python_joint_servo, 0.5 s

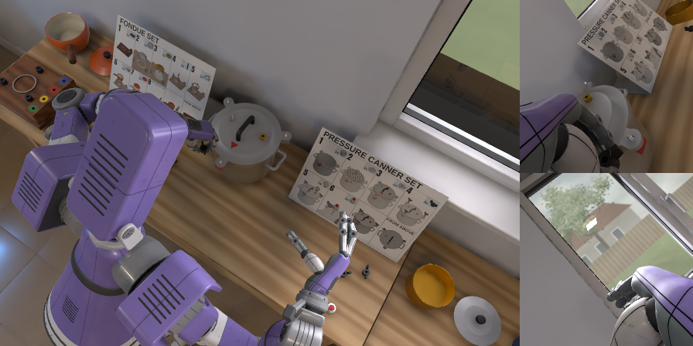R joints 30 35 57 139 -92 74 -111, 358 -300 512, 51 86 -7, 84 -47 27, 96, tips 15 -12 123, 21 106 124, 4 106 125, -13 107 122. L joints 68 57 -44 137 57 -82 36, 406 139 232, 0 2 -100, -86 50 1, 14, tips 15 -33 124, 23 -61 125, 6 -63 125, -10 -43 56. Torso joints 473. Base. Camera 43 -383 1335, 35 28 -90, 70 -72 5
right.servo_j([0.521, 0.609, 0.995, 2.432, -1.598, 1.287, -1.934])
right.gripper.move(0.096)
right.move_thumb(0.015, -0.012, 0.123)
right.move_index(0.021, 0.106, 0.124)
right.move_middle(0.004, 0.106, 0.125)
right.move_ring(-0.013, 0.107, 0.122)
left.servo_j([1.187, 0.998, -0.776, 2.396, 0.999, -1.433, 0.630])
left.gripper.move(0.014)
left.move_thumb(0.015, -0.033, 0.124)
left.move_index(0.023, -0.061, 0.125)
left.move_middle(0.006, -0.063, 0.125)
left.move_ring(-0.010, -0.043, 0.056)
torso.move(0.473)
base.move(0.000, 0.000, 0.000)

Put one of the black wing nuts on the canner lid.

right.servo_j([0.521, 0.608, 0.996, 2.431, -1.597, 1.287, -1.936])
left.servo_j([1.246, 0.700, -0.935, 2.337, 0.645, -1.747, 1.027])
left.gripper.move(0.000)
left.move_thumb(0.015, -0.047, 0.119)
left.move_index(0.022, -0.055, 0.123)
left.move_middle(0.006, -0.054, 0.122)
